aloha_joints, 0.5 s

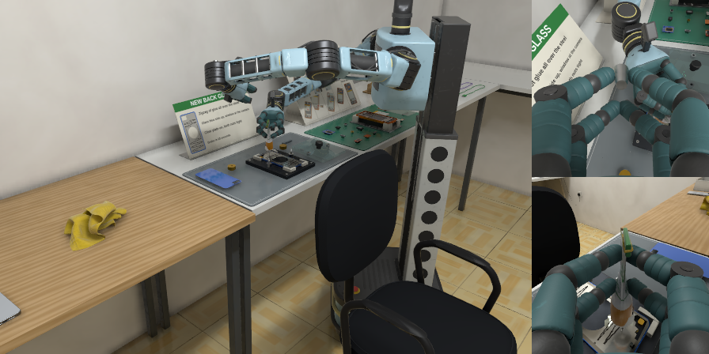R joints 56 18 -78 80 138 -31 5, 473 169 118, 0 98 -17, 100 0 0, 0, tips 19 -4 129, 19 9 129, -19 12 129, -19 -10 129. L joints 108 34 -130 51 1 91 157, 553 172 240, -24 -84 -48, -94 33 -11, 10, tips 18 14 131, 19 -12 130, -19 -6 131, -19 5 131. Torso joints 662. Base. Camera 301 1733 685, 11 -90 -43, -99 -12 0
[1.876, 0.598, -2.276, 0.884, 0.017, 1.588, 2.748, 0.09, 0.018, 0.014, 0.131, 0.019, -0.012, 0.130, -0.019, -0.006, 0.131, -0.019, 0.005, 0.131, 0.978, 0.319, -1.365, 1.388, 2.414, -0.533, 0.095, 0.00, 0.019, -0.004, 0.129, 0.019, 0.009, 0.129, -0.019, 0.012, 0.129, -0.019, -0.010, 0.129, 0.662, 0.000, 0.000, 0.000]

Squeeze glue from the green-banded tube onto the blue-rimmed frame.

[1.877, 0.598, -2.276, 0.884, 0.017, 1.588, 2.748, 0.00, 0.018, 0.006, 0.128, 0.019, 0.000, 0.125, -0.019, 0.009, 0.124, -0.019, -0.010, 0.123, 0.969, 0.363, -1.364, 1.441, 2.409, -0.527, 0.102, 0.00, 0.019, 0.012, 0.120, 0.018, -0.020, 0.109, -0.020, -0.018, 0.110, -0.019, 0.021, 0.108, 0.662, 0.000, 0.000, 0.000]
